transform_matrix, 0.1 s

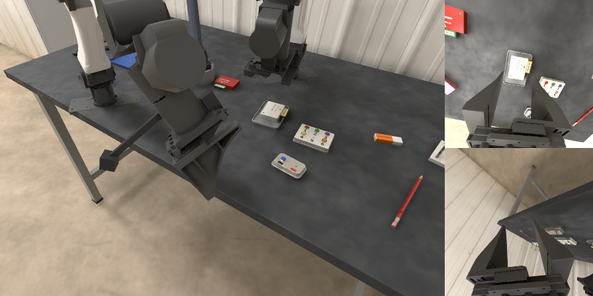R 545 -105 117, 38 47 -80, -91 1 -42, 55. L 249 157 115, -14 13 -98, 68 73 0, 58. Camera 804 -150 442, -70 20 -68, 27 96 0
right matrix: 0.192 -0.906 0.378 0.545 -0.884 0.008 0.468 -0.105 -0.427 -0.424 -0.799 0.117; gripper: 0.055
left matrix: -0.722 0.679 -0.137 0.249 0.666 0.735 0.129 0.157 0.188 0.002 -0.982 0.115; gripper: 0.058

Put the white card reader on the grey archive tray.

done
